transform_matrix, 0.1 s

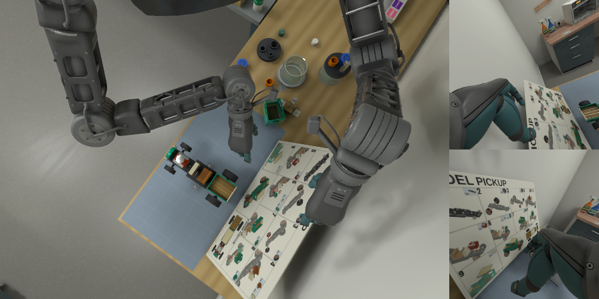R 361 26 161, 14 27 -95, 87 -50 -1, 44, tips 15 6 124, 15 87 126, 6 43 74, -10 40 66. L 537 67 406, 0 0 -100, -82 57 0, 35, tips 15 -12 124, 15 -81 125, 7 -44 74, -10 -40 66. Base. Camera 492 -100 1040, -16 5 -99, 28 96 1
right matrix: 0.475 0.868 0.143 0.361 0.826 -0.496 0.267 0.026 0.303 -0.009 -0.953 0.161; gripper: 0.044; thumb: 0.015 0.006 0.124; index: 0.015 0.087 0.126; middle: 0.006 0.043 0.074; ring: -0.010 0.040 0.066
left matrix: -0.574 -0.819 0.002 0.537 -0.819 0.574 0.002 0.067 -0.003 0.000 -1.000 0.406; gripper: 0.035; thumb: 0.015 -0.012 0.124; index: 0.015 -0.081 0.125; middle: 0.007 -0.044 0.074; ring: -0.010 -0.040 0.066
base: 0.000 0.000 0.000

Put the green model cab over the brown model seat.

right matrix: 0.370 0.922 0.111 0.325 0.875 -0.387 0.290 0.066 0.311 -0.010 -0.950 0.154; middle: 0.006 0.043 0.075
left matrix: -0.574 -0.819 0.002 0.537 -0.819 0.574 0.002 0.067 -0.003 -0.001 -1.000 0.407; gripper: 0.036; middle: 0.007 -0.044 0.073
